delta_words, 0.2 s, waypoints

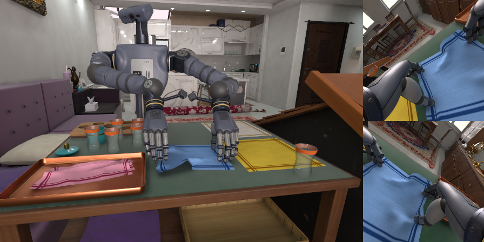R -58 263 601, 7 100 -1, 12 -2 -99, 62, tips 15 8 124, 21 85 125, 4 85 125, -12 86 122, -27 88 109. L 121 272 622, -7 100 -3, -12 2 99, 84, tips 14 3 125, 21 -94 126, 4 -98 125, -13 -95 122, -27 -95 107. Base. Camera 286, 0 26 97, 100 0 0

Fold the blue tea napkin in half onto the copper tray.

R down 1 near 1 tipaway 0 open 1t500501500i500500500m500500500r500500500l500500500 L right 1 down 4 near 1 tipaway 0 open 9t501504500i500495500m500491499r500495500l500496498 B500500500
